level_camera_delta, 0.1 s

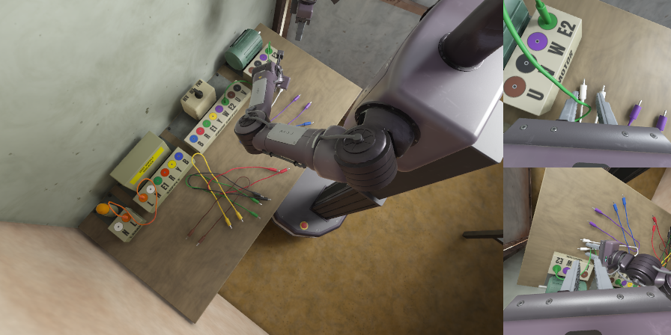R 205 848 706, -1 97 -25, -17 -25 -95, 24. L 153 1075 652, 17 89 43, 94 -2 -34, 30. Base. Camera 1939, 4 97 25, 100 -5 0

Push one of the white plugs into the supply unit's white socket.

R500500500 L503518507500501500500 B500500500
